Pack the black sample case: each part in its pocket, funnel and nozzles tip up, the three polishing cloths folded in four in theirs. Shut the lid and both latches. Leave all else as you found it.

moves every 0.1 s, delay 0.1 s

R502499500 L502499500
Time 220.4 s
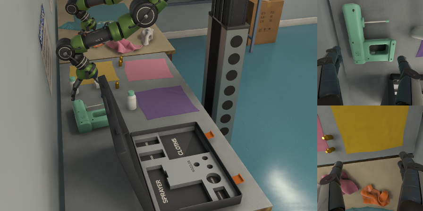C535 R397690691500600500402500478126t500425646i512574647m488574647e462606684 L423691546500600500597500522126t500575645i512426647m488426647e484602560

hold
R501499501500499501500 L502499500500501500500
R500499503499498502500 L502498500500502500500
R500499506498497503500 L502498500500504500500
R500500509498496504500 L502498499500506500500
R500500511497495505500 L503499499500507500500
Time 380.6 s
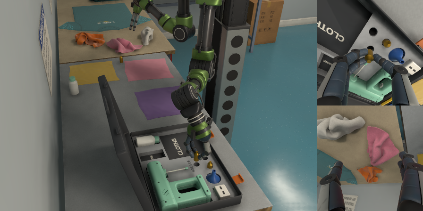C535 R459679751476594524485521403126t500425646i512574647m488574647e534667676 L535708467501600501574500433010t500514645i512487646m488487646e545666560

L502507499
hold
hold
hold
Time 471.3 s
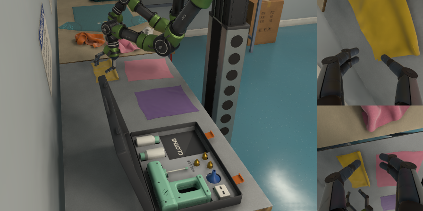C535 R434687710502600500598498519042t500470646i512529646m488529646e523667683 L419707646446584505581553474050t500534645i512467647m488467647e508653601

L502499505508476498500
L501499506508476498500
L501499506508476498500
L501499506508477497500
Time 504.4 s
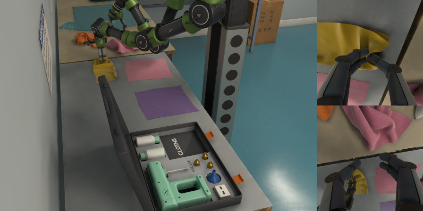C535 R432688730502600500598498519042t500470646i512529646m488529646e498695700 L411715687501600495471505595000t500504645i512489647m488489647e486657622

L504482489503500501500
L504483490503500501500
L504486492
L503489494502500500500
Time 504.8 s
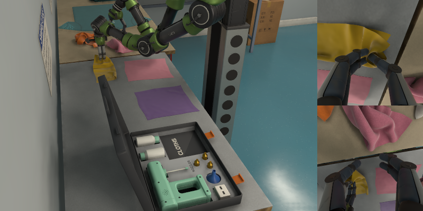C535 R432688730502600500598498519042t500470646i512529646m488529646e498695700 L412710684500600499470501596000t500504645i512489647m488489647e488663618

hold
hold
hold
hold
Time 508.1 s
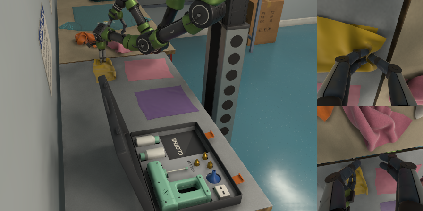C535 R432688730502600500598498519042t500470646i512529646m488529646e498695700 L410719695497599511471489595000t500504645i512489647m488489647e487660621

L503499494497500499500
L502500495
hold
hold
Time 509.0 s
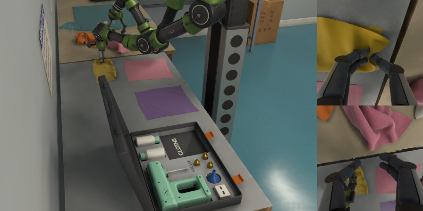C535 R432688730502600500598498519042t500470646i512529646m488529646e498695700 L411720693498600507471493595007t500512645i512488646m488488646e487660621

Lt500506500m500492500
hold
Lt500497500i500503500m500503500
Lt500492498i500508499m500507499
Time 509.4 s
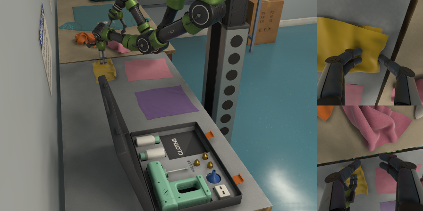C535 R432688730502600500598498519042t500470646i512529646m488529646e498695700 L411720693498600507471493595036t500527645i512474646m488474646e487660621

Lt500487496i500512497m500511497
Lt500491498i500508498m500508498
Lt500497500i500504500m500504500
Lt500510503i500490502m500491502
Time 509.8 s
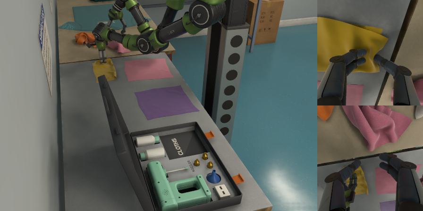C535 R432688730502600500598498519042t500470646i512529646m488529646e498695700 L411720693498600507471493595015t500516642i512484644m488484644e487660621

Lm500490502
hold
hold
hold
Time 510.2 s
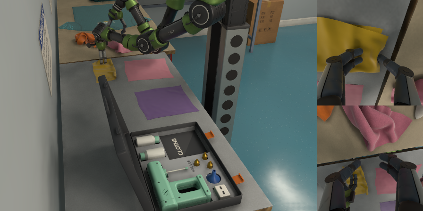C535 R432688730502600500598498519042t500470646i512529646m488529646e498695700 L411720693498600507471493595035t500526645i512475646m488475646e487660621

L502496499t500504500i500496500m500496500
L502493499
L501488499
L501483498
L501480495
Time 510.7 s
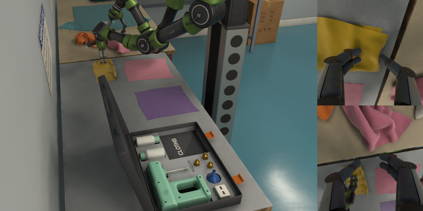C535 R432688730502600500598498519042t500470646i512529646m488529646e498695700 L411718693498600507471493595042t500530645i512471646m488471646e487660621

L501479489499500500500
L500480479498500500500
L500482470496499499500
L500483463496499499500
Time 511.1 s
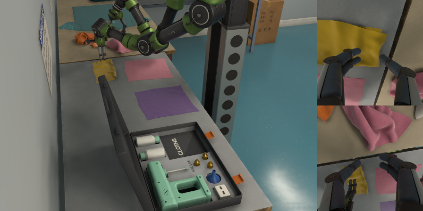C535 R432688730502600500598498519042t500470646i512529646m488529646e498695700 L411712690498600506471493595042t500530645i512471646m488471646e488662619

L500483459496499499500
L500485458496500498500
L499485460495500498500
L500488467
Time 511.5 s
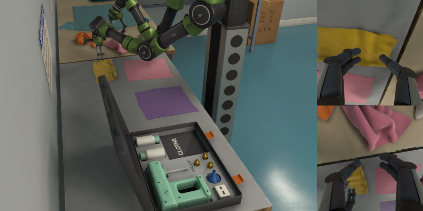C535 R432688730502600500598498519042t500470646i512529646m488529646e498695700 L411707678499600502470497595042t500530645i512471646m488471646e488667614

L500491476497500499500
L501495485
L501497492
hold
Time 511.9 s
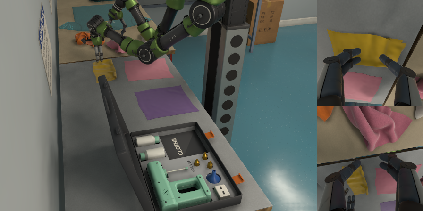C535 R432688730502600500598498519042t500470646i512529646m488529646e498695700 L410704669501600499470501595042t500530645i512471646m488471646e488668610

hold
hold
L504503498
L507507496
L513514494
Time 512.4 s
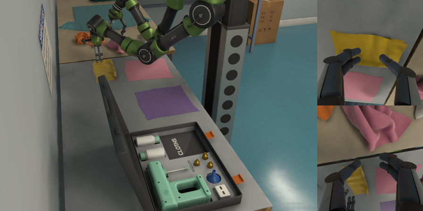C535 R432688730502600500598498519042t500470646i512529646m488529646e498695700 L411704668501600498470502595042t500530645i512471646m488471646e488668610

L518520492
L521525490
L522526490
L520525491
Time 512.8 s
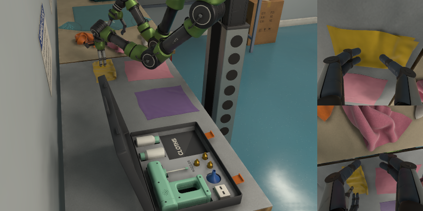C535 R432688730502600500598498519042t500470646i512529646m488529646e498695700 L416711666501600498470502595042t500530645i512471646m488471646e493674608

L516522493
L511519495
L507516497
L505513498
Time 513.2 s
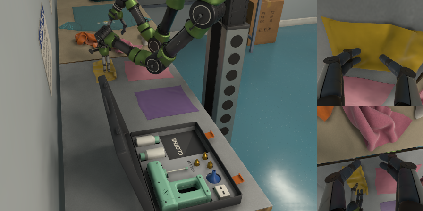C535 R432688730502600500598498519042t500470646i512529646m488529646e498695700 L421718664501600498470502595042t500530645i512471646m488471646e498679605

L503509498
L504505498
L505502497
L508501496
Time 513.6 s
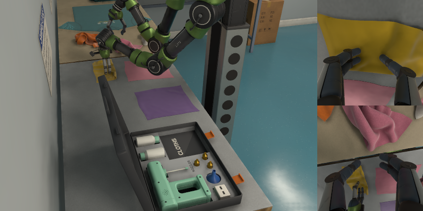C535 R432688730502600500598498519042t500470646i512529646m488529646e498695700 L421721664501600498470502595043t500530645i512471646m488471646e499680604

L510500495t500499500
L512500495t500495499i500504500m500504500
L512500494t500490498i500507499m500507499
L512500494t500488497i500509498m500509498
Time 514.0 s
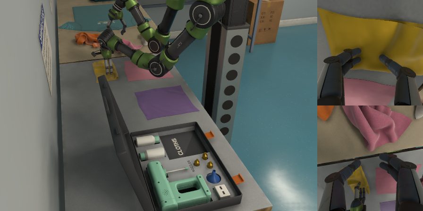C535 R432688730502600500598498519042t500470646i512529646m488529646e498695700 L424721663501600499470501595039t500528645i512473646m488473646e502682603

L512500494t500493499i500506499m500506499
L511499495
L509499496t500501501i500501501m500501501
L506496497t500501501i500500501m500500501
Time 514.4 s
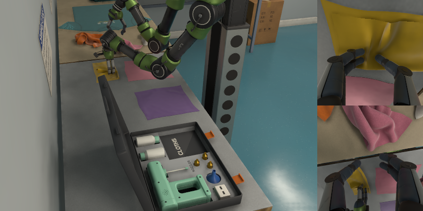C535 R432688730502600500598498519042t500470646i512529646m488529646e498695700 L428721661501600498470502595023t500520643i512480645m488479645e504685602

L504493498t500502501i500499501m500499501
L502488499t500501501
L502484499
L501484499t500506501i500495501m500495501
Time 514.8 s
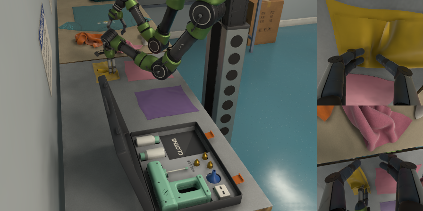C535 R432688730502600500598498519042t500470646i512529646m488529646e498695700 L429719661501600498470502595026t500522645i512479646m488479646e505685601

L501487499t500508501i500492501m500492501
L501491499
Li500496500m500496500
hold
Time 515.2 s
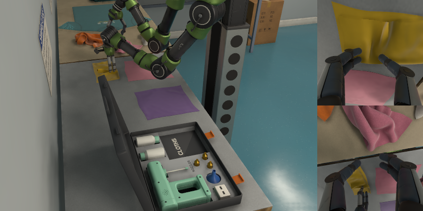C535 R432688730502600500598498519042t500470646i512529646m488529646e498695700 L429715661501600498470502595040t500529646i512472647m488472647e504685602

hold
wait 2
R501495499e499496500 L501495500e499496501
R501488499e499489500 L501488500e499489501
R501479499e499481501 L501479500e499480501
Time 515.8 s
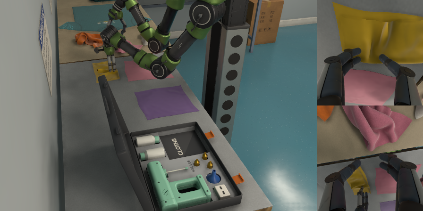C535 R432688730502600500598498519042t500470646i512529646m488529646e498695700 L429714661501600498470502595041t500530646i512471647m488471647e504684602

R502471500e497474502 L501471499e499474501
R502466500e496471503 L501466499e498471501
R501467500e497471502 L501467499e498471501
R501469499e498471501 L501470499e499471501
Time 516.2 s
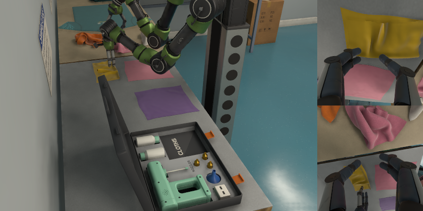C535 R432679730502600500598498519042t500470646i512529646m488529646e497688701 L429705661501600498470502595041t500530646i512471647m488471647e504678602

R501470499e499471501 L501471499e499471500
R501471499e500471500 L501472499e500471500
R501470499e499471500 L502471499e500471500
R501471499e499471500 L502471499e500471500
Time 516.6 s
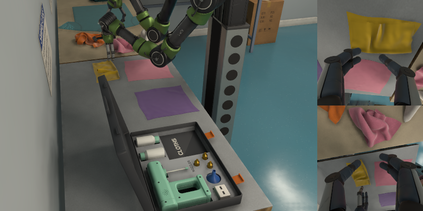C535 R432670730502600500598498519042t500470646i512529646m488529646e497679701 L428696661501600498470502595041t500530646i512471647m488471647e504668602

R501471499e500472500 L502471499e500471501
R501475499e502473498 L501475499e500472500
R501481499e504478497 L501482500e501476500
hold
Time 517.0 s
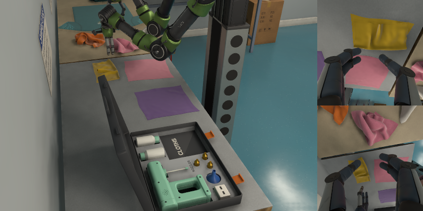C535 R432661730502600500598498519042t500470646i512529646m488529646e497670701 L429688661501600498470502595041t500530646i512471647m488471647e504659602

hold
hold
hold
R502500498500499500500 L500499499
R502502496501497501500 L499500499
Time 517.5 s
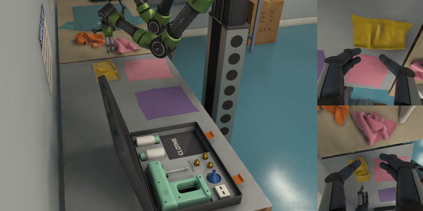C535 R432660730502600500598498519042t500470646i512529646m488529646e498666700 L429687661501600498470502595041t500530646i512471647m488471647e504656602

R502506491501493501500 L497502499500501501500
R502509487502489502500 L495503500
R501513483503485503500 L493505500499501502500
R501516481503483503500 L491507501499502502500
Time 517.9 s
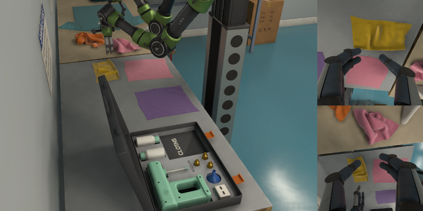C535 R432662727500600502596499527042t500470646i512529646m488529646e500667698 L427687661500600498471502596041t500530646i512471647m488471647e504656602

R502518479503481503500 L490509501
R502518478503480503500 L488509501500503502500
R502518478504480504500 L487510501500503502500
R502519477503480504500 L487510501499503502500
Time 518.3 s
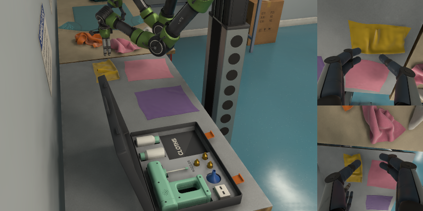C535 R432668721496600505589501546042t500470646i512529646m488529646e505669694 L423690661498600497473502596041t500530646i512471647m488471647e502654603

R502519478503480504500 L487510501499503502500
R502519478503480504500 L488510501499503502500
R502519478504480504500 L488510501
R502519478504480503500 L488510501500502502500
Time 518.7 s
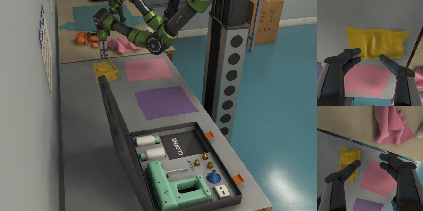C535 R432674714491599508576502565042t500470646i512529646m488529646e511671689 L419694662497600496476503597041t500530646i512471647m488471647e499652604

R502519478503480503500 L487511501500503502500
R502519477503480503500 L487510502499503503500
R502519478503480504500 L487510502499503503500
R502519478503480504500 L488510501499503502500
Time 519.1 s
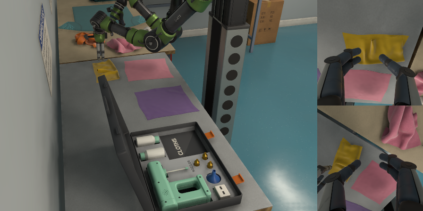C535 R433681707485599509560501580042t500470646i512529646m488529646e517672686 L414698662494600495479503598041t500530646i512471647m488471647e497650605

R502518478503480504500 L488510501500503502500
R502519478503480504500 L488510501500503502500
R501519478504480503500 L489511501500502502500
R502519478504480503500 L490510501500502502500
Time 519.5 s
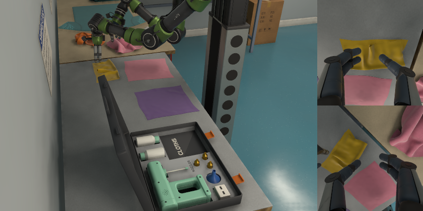C535 R433687700479597509541500591042t500470646i512529646m488529646e522672683 L410701663492600495482504598041t500530646i512471647m488471647e494647606

R502518478503480503500 L491510500
R502519478503480504500 L493510500499501501500
R502519478503480504500 L494510499499501501500
R501519478503480504500 L497510499
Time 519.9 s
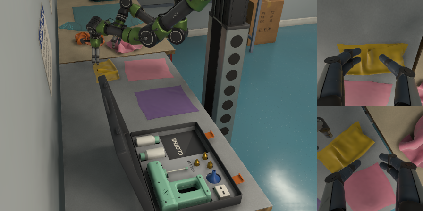C535 R433693694474596508520498598042t500470646i512529646m488529646e526672682 L407705663491599494483504599041t500530646i512471647m488471647e491644607

R502519478503480503500 L498510499
R502519479503480503500 L499510499
R502519479504480504500 L498510499
R502519479503480504500 L499510499
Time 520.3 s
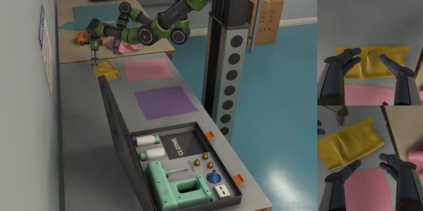C535 R433700687469595505498494600042t500470646i512529646m488529646e529672681 L406709663491599494484505599041t500530646i512471647m488471647e490643608

R501519479503482503500 L499510499
R500519481502485502500 L500510499
R499519483502489502500 L500510498
R498520485501493501500 L499510499
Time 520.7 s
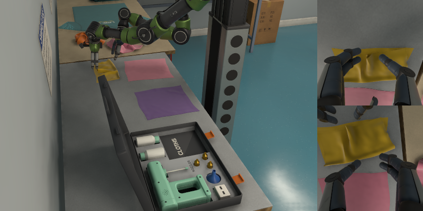C535 R433706681465594502479491597042t500470646i512529646m488529646e531672681 L405712663491599494484505599041t500530646i512471647m488471647e488641608

R497520486 L499509499
R497519488 L499508499
R497517489 L499507499
R497515491 L500507499
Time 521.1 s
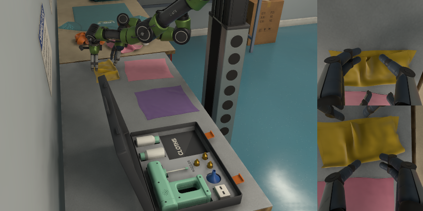C535 R432713676465594501475490596042t500470646i512529646m488529646e532672681 L404715663491599494484504599041t500530646i512471647m488471647e487639608

R498512493 L501505499
R499508495 L501503499
R500504497
hold
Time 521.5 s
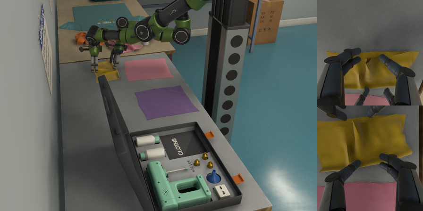C535 R431717674465594501475490596042t500470646i512529646m488529646e531672681 L404717663491599494484504599041t500530646i512471647m488471647e486638609

hold
hold
R500500499500498500500 L501500499
R500501499500497500500 L501501499
R500503499500495500500 L501502499
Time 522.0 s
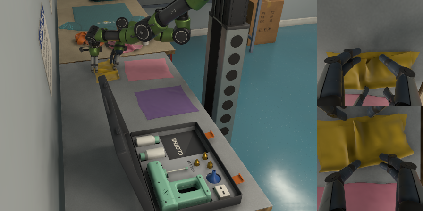C535 R430717674465594500474490596042t500470646i512529646m488529646e531672681 L404718663491599494484504599041t500530646i512471647m488471647e486638609

R500504499500493501500 L502503500
R500505499500493500500 L502504500
R500506499500493500500 L502505500
R500506499 L502505499
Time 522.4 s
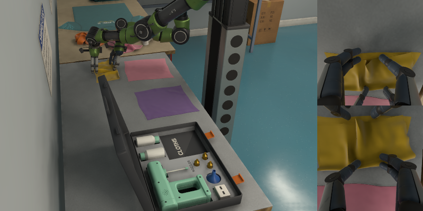C535 R430719674465594498468490594042t500470646i512529646m488529646e530672681 L404719663491599494484504599041t500530646i512471647m488471647e485637609

R500506499 L502506499
R501506499 L502504499
R501504499501499500500 L501503499
hold
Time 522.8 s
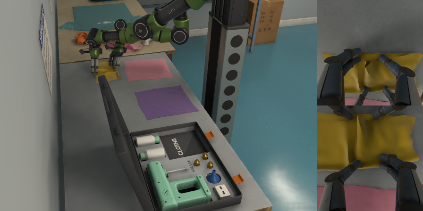C535 R430720674465593496465490593042t500470645i512529646m488529646e529672682 L404721663490599494484504599041t500530646i512471647m488471647e485636610

Lt500501500
R501503500
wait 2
Rt500504500i500495500m500495500 Lt500496500i500505500m500505500
R501503500
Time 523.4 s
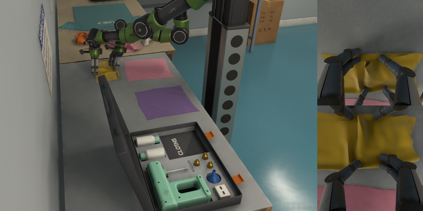C535 R430720674465594496464490593041t500471645i512529646m488529646e529672682 L404721663490599494484504599041t500529645i512471647m488471647e484635610

Ri500495500 Lt500495500i500505500m500505500
Rt500504500i500495500m500495500 Lt500495500i500505500m500506500
Rt500504500i500495500m500495500 Lt500495500i500505500
Ri500495500 Lt500495500i500505500m500506500
